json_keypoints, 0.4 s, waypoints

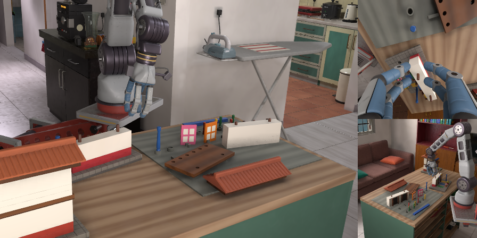R 559 -317 166, -13 -15 -98, 74 -67 0, 26, tips 18 -21 147, 18 21 147, -18 21 147, -18 -21 147. Base. Camera 1217 -1428 603, -39 86 -34, 90 43 5
{"arm": {"points": [574.5, -299.1, 283.4, 541.9, -301.5, 165.6, 575.8, -332.3, 165.8], "thumb": [18.3, -21.1, 146.8], "index": [18.4, 20.7, 147.1], "middle": [-18.4, 21.2, 146.6], "ring": [-18.4, -20.9, 146.8]}, "base": [0.0, 0.0, 0.000]}

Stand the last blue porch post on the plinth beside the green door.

{"arm": {"points": [619.0, -243.2, 255.4, 580.4, -245.3, 139.5, 610.0, -280.4, 139.4], "thumb": [18.3, -21.2, 146.8], "index": [18.4, 20.9, 147.1], "middle": [-18.4, 22.1, 146.6], "ring": [-18.4, -21.0, 146.7]}, "base": [-0.1, 0.0, 0.000]}
